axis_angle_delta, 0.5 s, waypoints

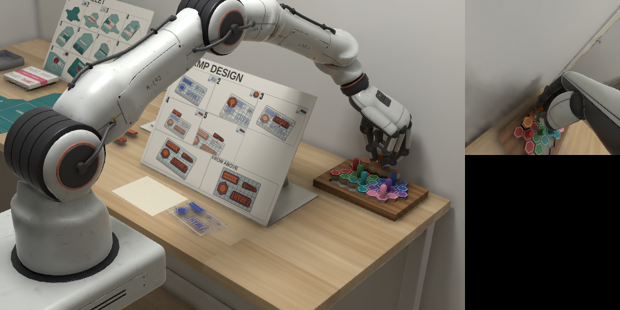R 873 -108 79, 10 9 -99, 37 -93 -5, 4, tips 21 53 176, 34 79 178, 8 78 178, -14 59 86, -31 57 78. Base. Camera -426 -792 802, 66 59 -46, 67 -74 2

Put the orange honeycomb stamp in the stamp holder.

position: -0.1 0.1 -1.5; rotation: -0.49 -0.51 0.71 1.4; gripper: 0.0; thumb: 0.0 0.3 -0.1; index: -0.1 -0.3 -0.1; middle: 0.0 -0.1 -0.1; ring: 0.0 0.0 0.0; little: 0.0 0.0 0.0
base: 0.0 0.0 0.0
